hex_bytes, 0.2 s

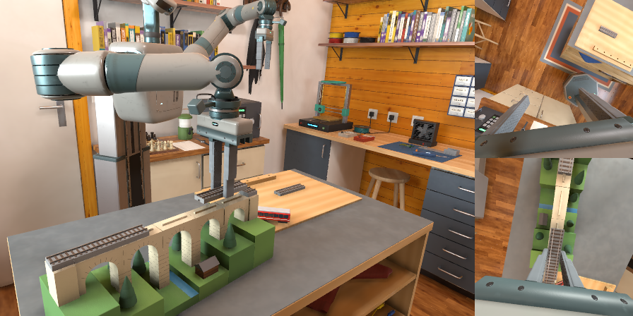R -23 285 693, 0 100 1, -70 0 72, 31. L 123 36 1611, 0 100 0, -35 0 -94, 128. Base. Camera 470, 1 29 96, 100 -4 0

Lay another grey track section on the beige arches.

80A7EC83B7FC80F7FBFFF800800800800800800000800800800
